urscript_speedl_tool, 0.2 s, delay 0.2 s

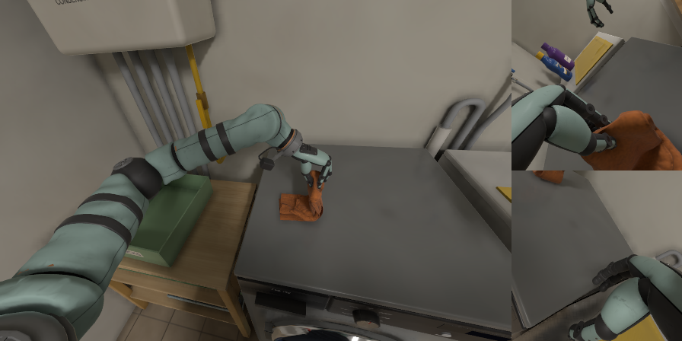R 503 323 91, 0 100 0, -20 0 98, 57, tips 13 4 105, 18 74 105, 3 74 105. L 126 339 351, 18 98 -2, -97 18 14, 4, tips 14 -25 106, 22 -40 105, 4 -44 107. Base. Head 24 28. Camera 1304, -5 63 77, 100 9 0

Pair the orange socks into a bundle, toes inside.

speedl(in_tool([0.002, 0.001, -0.001, 0.00, 0.00, 0.00]), a=5) # right
rq_move(74) # right
set_thumb([0.000, 0.000, 0.000]) # right
set_index([0.000, 0.000, 0.000]) # right
set_middle([0.000, 0.000, 0.000]) # right
speedl(in_tool([-0.004, 0.127, 0.062, 0.45, 0.00, -0.01]), a=5) # left
rq_move(255) # left
set_thumb([0.000, 0.000, 0.000]) # left
set_index([0.000, 0.000, 0.000]) # left
set_middle([0.000, 0.000, 0.000]) # left
set_base([0.000, 0.000, 0.00])
set_head([0.00, 0.00])
